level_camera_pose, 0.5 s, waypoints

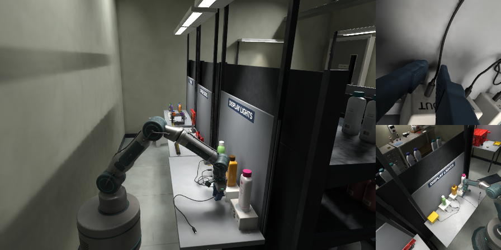R 171 739 1106, -3 95 32, -23 -32 92, 19. Base. Camera 776, 0 29 96, 100 -2 0
R543685527497595532477468592019 B500500500

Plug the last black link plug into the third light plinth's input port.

R536675515509594532513467593019
